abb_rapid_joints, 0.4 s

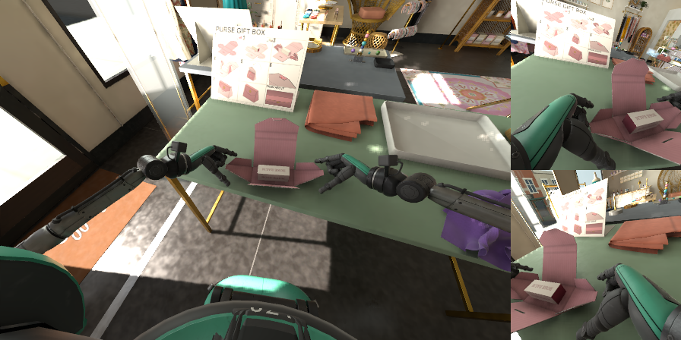R joints 56 73 -78 114 82 -11 46, 479 -144 831, -2 76 -65, 100 3 1, 70, tips 15 -12 123, 15 101 125, 7 44 74, -10 40 66, -22 39 60. L joints 6 55 -18 117 70 -33 38, 470 142 832, 1 -76 -65, -100 -1 -1, 72, tips 15 12 123, 15 -106 124, 6 -43 74, -10 -41 65, -21 -40 59. Torso joints 226. Base. Camera 142 11 1269, 60 9 -80, 13 -99 -2
T_ROB_R: MoveAbsJ [56.3,73.1,-77.8,113.6,82.1,-10.7,45.8], vmax, fine, tool0;
T_ROB_R: g_MoveTo 69.6;
T_ROB_R: Set_thumb [15.2,-12.1,123.0];
T_ROB_R: Set_index [15.1,101.1,125.1];
T_ROB_R: Set_middle [6.6,43.9,74.1];
T_ROB_R: Set_ring [-9.9,40.4,65.9];
T_ROB_R: Set_little [-21.8,39.5,59.7];
T_ROB_L: MoveAbsJ [6.3,54.6,-18.2,116.6,70.4,-33.4,38.4], vmax, fine, tool0;
T_ROB_L: g_MoveTo 71.9;
T_ROB_L: Set_thumb [15.3,12.3,123.0];
T_ROB_L: Set_index [15.3,-106.1,123.5];
T_ROB_L: Set_middle [6.0,-43.1,73.9];
T_ROB_L: Set_ring [-9.9,-40.7,65.5];
T_ROB_L: Set_little [-21.2,-39.6,59.3];
Set_torso [226.3];
Set_base [0.0,0.0,0.0];

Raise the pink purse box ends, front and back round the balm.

T_ROB_R: MoveAbsJ [52.3,69.9,-76.2,111.5,71.4,-9.6,54.2], vmax, fine, tool0;
T_ROB_R: g_MoveTo 70.1;
T_ROB_R: Set_thumb [15.2,-12.5,123.3];
T_ROB_R: Set_index [15.0,105.1,123.7];
T_ROB_R: Set_middle [6.6,43.9,73.7];
T_ROB_R: Set_ring [-9.9,40.4,65.6];
T_ROB_R: Set_little [-21.6,39.5,59.7];
T_ROB_L: MoveAbsJ [6.1,52.3,-19.8,114.9,67.7,-32.5,38.8], vmax, fine, tool0;
T_ROB_L: Set_thumb [15.4,11.8,123.2];
T_ROB_L: Set_index [15.3,-106.2,123.8];
T_ROB_L: Set_middle [6.0,-43.1,73.7];
T_ROB_L: Set_ring [-9.9,-40.7,65.0];
T_ROB_L: Set_little [-20.8,-39.6,59.0];
Set_base [0.0,-0.1,0.0];
